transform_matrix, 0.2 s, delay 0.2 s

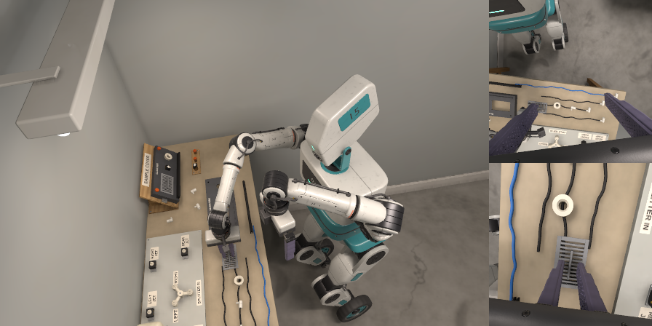R 533 -10 37, 0 0 -100, 96 -28 0, 24. L 393 199 397, 0 0 -100, 0 100 0, 128. Base. Camera 607 711 1384, -18 -64 -75, -92 39 -11
right matrix: 0.282 0.959 0.000 0.533 0.959 -0.282 0.000 -0.010 0.000 0.000 -1.000 0.037; gripper: 0.024
left matrix: -1.000 -0.002 0.000 0.393 -0.002 1.000 -0.001 0.199 0.000 -0.001 -1.000 0.397; gripper: 0.128
base: 0.000 0.000 0.000

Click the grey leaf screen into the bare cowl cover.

right matrix: 0.274 0.962 0.001 0.532 0.962 -0.274 0.000 -0.010 0.000 0.001 -1.000 0.023
